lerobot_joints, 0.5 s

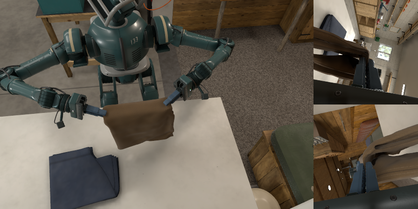R joints 84 70 -70 117 -50 34 54, 467 -128 336, 38 89 -25, -11 -23 -97, 4. L joints 67 68 -54 120 -65 31 66, 474 125 329, 46 -87 -20, 10 -17 98, 4. Torso joints 350. Base. Camera 990 -46 1086, -56 14 -82, 24 97 0
{"right_j1.pos": 83.8, "right_j2.pos": 69.9, "right_j3.pos": -70.4, "right_j4.pos": 116.9, "right_j5.pos": -49.7, "right_j6.pos": 33.9, "right_j7.pos": 54.5, "right_grip.pos": 3, "left_j1.pos": 67.1, "left_j2.pos": 67.9, "left_j3.pos": -54.2, "left_j4.pos": 119.9, "left_j5.pos": -64.9, "left_j6.pos": 30.8, "left_j7.pos": 65.7, "left_grip.pos": 3, "t1.pos": 349.8, "forward.pos": 0.0, "left.pos": 0.0, "turn_left.pos": 0.0}

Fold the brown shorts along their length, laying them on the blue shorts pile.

{"right_j1.pos": 83.7, "right_j2.pos": 70.1, "right_j3.pos": -70.2, "right_j4.pos": 117.0, "right_j5.pos": -49.5, "right_j6.pos": 33.9, "right_j7.pos": 54.2, "right_grip.pos": 0, "left_j1.pos": 67.1, "left_j2.pos": 68.0, "left_j3.pos": -54.2, "left_j4.pos": 120.1, "left_j5.pos": -64.9, "left_j6.pos": 30.8, "left_j7.pos": 65.8, "left_grip.pos": 0, "t1.pos": 349.8, "forward.pos": -7.9, "left.pos": -88.3, "turn_left.pos": 0.8}
